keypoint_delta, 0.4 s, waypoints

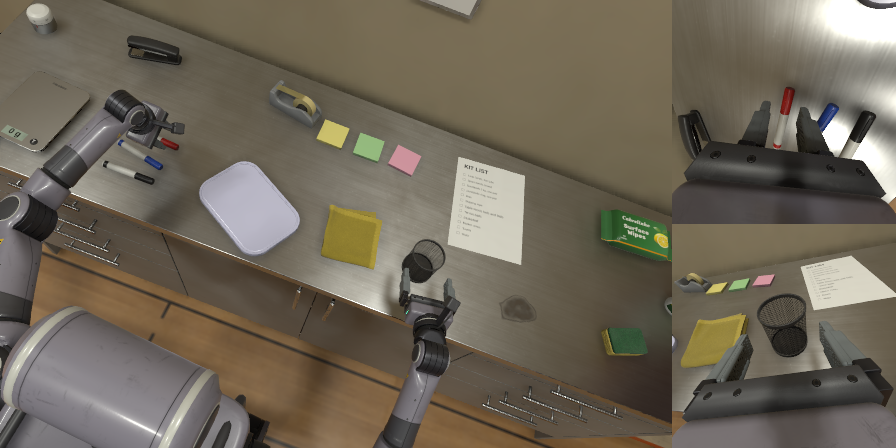R 377 994 356, 17 37 91, 98 2 -19, 94. L -278 1024 714, 16 92 35, -34 39 -86, 38. Camera 1089, 14 89 44, 99 -16 0

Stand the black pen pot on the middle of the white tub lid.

R512531565497497500497497503 L511547515504494509494507484
